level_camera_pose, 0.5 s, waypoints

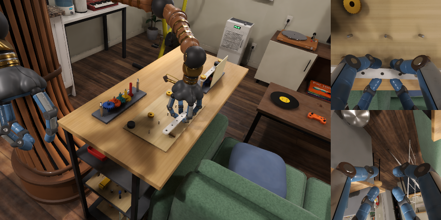R -271 455 397, 38 82 -43, 85 -49 -19, 49, tips 0 -35 179, 34 0 179, 0 34 179, -34 0 179. L 152 652 763, 0 100 0, -22 0 98, 34, tips 0 26 179, 27 2 178, -1 -28 178, -29 -3 178. Camera 703, 7 64 77, 99 -11 0
R432614349538582457585451481049t500500500i500500500m500500500r500500500 L538663441500600500478500598034t500500500i500500500m500500500r500500500

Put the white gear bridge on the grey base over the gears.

Ri501500500 L538660441500600500478500598019t500492496i491497496m502511495r512504495
